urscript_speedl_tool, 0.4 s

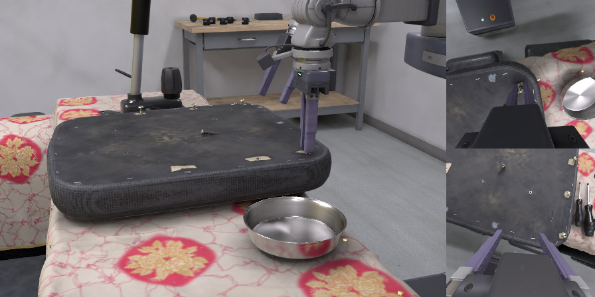R 114 261 1158, -41 88 -22, -47 0 88, 80. L 150 289 874, 0 100 0, 16 0 -99, 12. Camera 378, 0 32 95, 100 1 0

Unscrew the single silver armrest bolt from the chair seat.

speedl(in_tool([0.000, 0.000, 0.000, 0.00, 0.00, 0.00]), a=5) # right
rq_move(0) # right
speedl(in_tool([0.002, -0.001, 0.000, 0.00, 0.00, 1.08]), a=5) # left
rq_move(170) # left
